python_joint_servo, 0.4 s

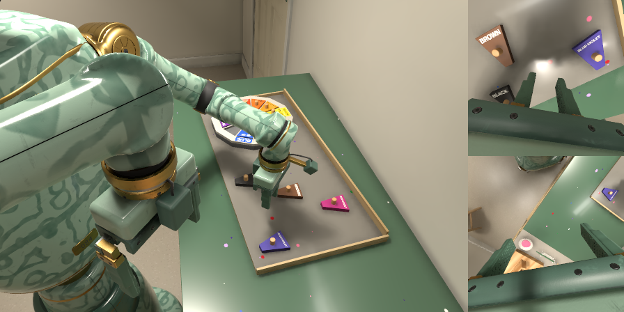R joints 126 17 -98 99 -96 106 -134, 411 -28 378, 0 0 -100, 0 100 0, 110. L joints 18 47 -16 113 100 -134 -101, 388 352 78, -2 1 -100, 3 -100 -1, 34. Torso joints 342. Base. Camera 616 -193 749, -39 63 -67, 86 51 -1
right.servo_j([2.194, 0.301, -1.702, 1.734, -1.678, 1.843, -2.337])
right.gripper.move(0.110)
left.servo_j([0.306, 0.821, -0.274, 1.975, 1.741, -2.334, -1.757])
left.gripper.move(0.034)
torso.move(0.342)
base.move(0.000, 0.000, 0.000)

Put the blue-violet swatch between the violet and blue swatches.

right.servo_j([2.196, 0.301, -1.701, 1.733, -1.676, 1.844, -2.337])
left.servo_j([0.505, 0.641, -0.458, 1.865, 1.694, -2.418, -1.752])
torso.move(0.341)
